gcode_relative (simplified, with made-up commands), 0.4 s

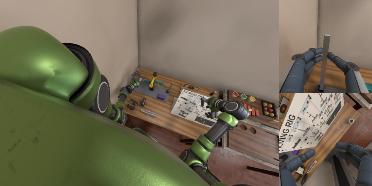R 524 -219 320, 5 -6 -100, -58 -81 2, 46, tips 0 -32 129, 12 31 131, -12 31 131. L 573 410 195, 92 38 0, 38 -92 1, 8, tips 0 12 144, 12 -13 145, -12 -13 145. Base. Camera 83 37 1029, 35 25 -90, 58 -81 0

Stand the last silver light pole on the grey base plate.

T1 G91 G1 X0.0 Y0.0 Z0.0 A0.0 B0.0 C0.0 S46.0
T2 G91 G1 X0.4 Y0.1 Z-7.8 A0.0 B0.0 C0.0 S0.0
